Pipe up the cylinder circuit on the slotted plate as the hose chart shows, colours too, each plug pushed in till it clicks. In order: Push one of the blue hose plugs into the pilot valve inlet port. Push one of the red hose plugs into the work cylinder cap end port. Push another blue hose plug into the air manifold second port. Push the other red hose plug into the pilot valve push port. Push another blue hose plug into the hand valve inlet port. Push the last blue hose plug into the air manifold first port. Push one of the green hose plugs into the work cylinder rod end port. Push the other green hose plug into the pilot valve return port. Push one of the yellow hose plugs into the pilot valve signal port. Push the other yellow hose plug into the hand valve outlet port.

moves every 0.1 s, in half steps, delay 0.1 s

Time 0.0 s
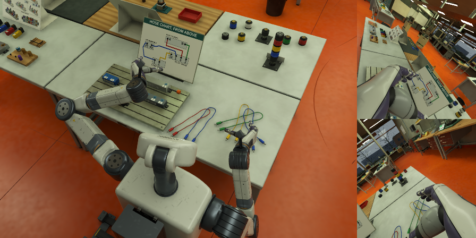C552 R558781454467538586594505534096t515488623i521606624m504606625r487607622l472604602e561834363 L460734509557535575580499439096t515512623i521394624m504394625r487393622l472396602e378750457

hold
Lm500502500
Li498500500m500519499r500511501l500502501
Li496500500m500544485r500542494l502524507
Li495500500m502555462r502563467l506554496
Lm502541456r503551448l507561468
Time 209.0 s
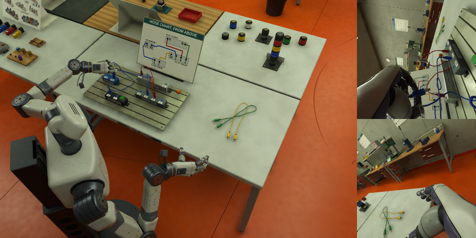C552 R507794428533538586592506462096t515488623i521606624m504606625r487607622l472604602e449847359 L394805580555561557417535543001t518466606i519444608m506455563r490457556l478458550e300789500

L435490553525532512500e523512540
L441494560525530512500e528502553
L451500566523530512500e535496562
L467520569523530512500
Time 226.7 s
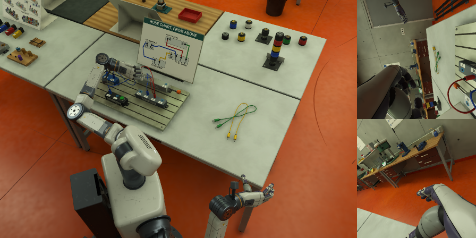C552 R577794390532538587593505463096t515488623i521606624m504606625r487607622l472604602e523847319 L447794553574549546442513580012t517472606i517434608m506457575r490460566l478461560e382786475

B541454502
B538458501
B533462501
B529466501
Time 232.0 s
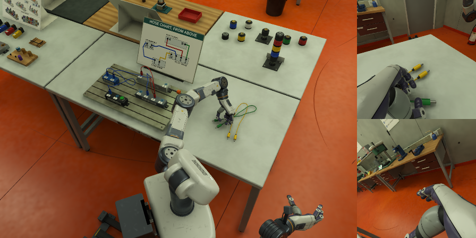C552 R612794371531538587593506464096t515488623i521606624m504606625r487607622l472604602e556847301 L548847509469585458420500560012t517472606i517434608m506457575r490460566l478461560e495784489

L486528498
L487524501
L490520503
L493518501
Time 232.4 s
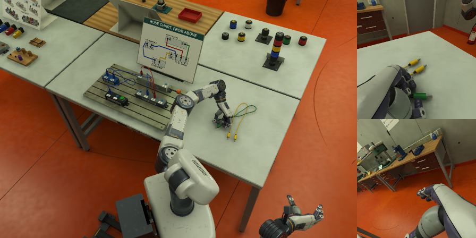C552 R612794371531538587593505464096t515488623i521606624m504606625r487607622l472604602e556847301 L546852509469585458420500559012t518472606i517434608m506457575r490460566l478461560e494786489

hold
L498506499
hold
hold
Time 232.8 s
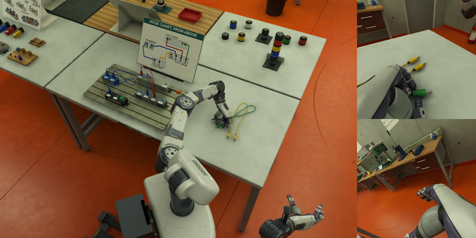C552 R612794371531538587593506464096t515488623i521606624m504606625r487607622l472604602e556847301 L546854509470586458420500559012t518472606i517434608m506457575r490460566l478461560e494786489

hold
Lt500495500i501505500
hold
Li501505500
Li500505500
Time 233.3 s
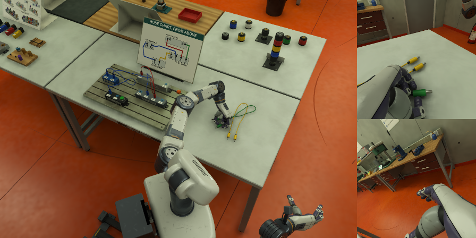C552 R612794371531538587593506464096t515488623i521606624m504606625r487607622l472604602e556847301 L546854509470586459420500559006t518468606i518438608m506457574r490460566l479461560e494786489

Li500505500
Lt500498500i500505500
Lt500496498i501506497m500500499r500500499l500500499
Lt501488494i502512493m500500497r500500497l500500497
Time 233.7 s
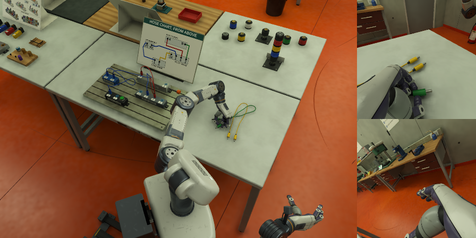C552 R612794371531538587593506464096t515488623i521606624m504606625r487607622l472604602e556847301 L546853509470586459420500559003t517467606i518442609m506457574r490460566l479461560e494786489

Lt502483490i504517489m500500497l501500497
Lt502484491m500500497r500500497
Lm500500497r500500497l501499498
Lt502484491m500500497l501500498
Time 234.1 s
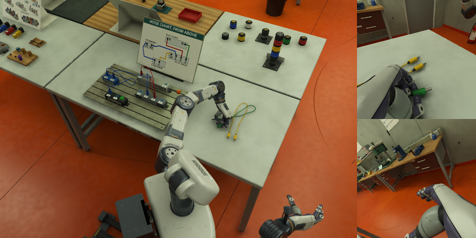C552 R613794371531538587593506464096t515488623i521606624m504606625r487607622l472604602e556847301 L546854509470586459420500560001t518466606i519444607m506457571r490460562l479460557e494786489

Lm500500497r500500497l500500498
Lm500500497r500500497l500500498
hold
Lt501483491m500500497r500499498l500499498
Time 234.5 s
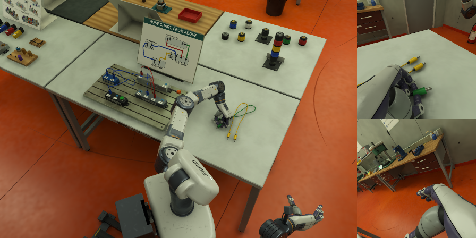C552 R613794371531538587593506464096t515488623i521606624m504606625r487607622l472604602e556847301 L546854509470586459420500560001t518466606i519443607m506457567r490460559l479460554e494786489

L500488500t501482490i503517490m500500497l500499498
L502466501500500500500
L510434506506500496500t501484491i503516491m500499498r499499498l500499498
L520408510515498489500t502488494i502512493
